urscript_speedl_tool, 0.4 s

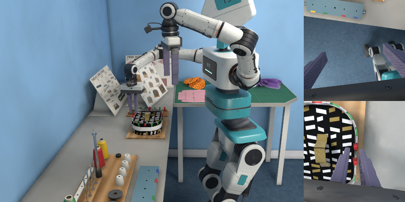R -139 669 1707, 0 100 0, -98 0 22, 21. L 63 327 1196, 0 100 0, -18 0 98, 128. Base. Camera 790, -1 34 94, 100 4 0

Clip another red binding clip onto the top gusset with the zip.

speedl(in_tool([-0.137, -0.013, -0.005, 0.00, -0.01, 0.70]), a=5) # right
rq_move(213) # right
speedl(in_tool([0.000, 0.000, 0.000, 0.00, 0.00, 0.00]), a=5) # left
rq_move(0) # left
set_base([0.000, 0.000, 0.000])
